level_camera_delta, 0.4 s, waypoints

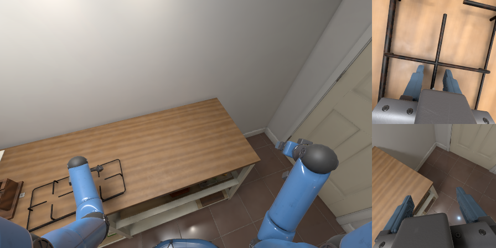R 407 552 331, 30 77 57, 88 0 -47, 86. L -544 878 298, -31 94 -14, -40 0 92, 40. Base. Head 0 50. Camera 911, 0 77 64, 100 0 0

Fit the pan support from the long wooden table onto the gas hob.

R500500500 L499500500500500500460 B500500500 E501500
